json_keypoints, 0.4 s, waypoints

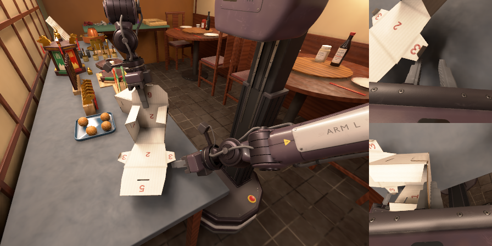R 416 -82 923, -9 20 -98, -45 -88 -13, 1. L 383 117 795, 42 -64 -64, -90 -24 -36, 30. Base. Camera 544 431 1237, -39 -69 -61, -88 48 2
{"right": {"points": [427.2, -105.1, 1039.8, 420.6, -72.2, 924.1, 411.2, -90.8, 921.3]}, "left": {"points": [332.5, 193.9, 872.0, 360.5, 111.1, 786.1, 405.7, 123.0, 803.9]}, "base": [0.0, 0.0, 0.000]}

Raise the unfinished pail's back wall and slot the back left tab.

{"right": {"points": [426.4, -104.7, 1040.7, 419.7, -72.2, 924.9, 410.7, -89.9, 922.2]}, "left": {"points": [339.7, 194.5, 876.1, 367.7, 111.8, 790.1, 412.9, 123.6, 807.9]}, "base": [-0.4, 0.2, 0.000]}
